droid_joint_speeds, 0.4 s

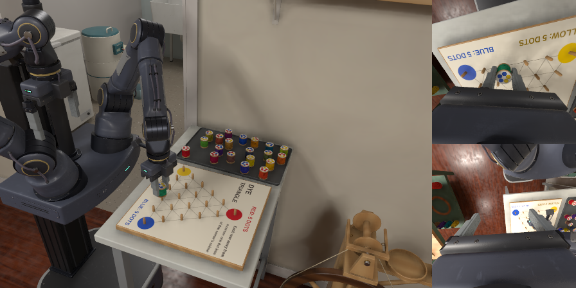R joints -40 -21 -5 101 -20 111 29, 220 -241 370, 0 0 -100, 0 100 0, 110. L joints -37 45 4 99 -24 52 41, 385 -59 70, 0 0 -100, 29 96 0, 32. Torso joints 521. Base. Camera 813 -786 791, -27 79 -55, 94 35 4

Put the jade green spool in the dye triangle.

[0.00, 0.00, 0.00, 0.00, 0.00, 0.00, 0.00, 0.00, 0.01, 0.10, -0.04, 0.04, -0.04, -0.13, 0.03, 0.58, 0.000, 0.000, 0.000, 0.000]
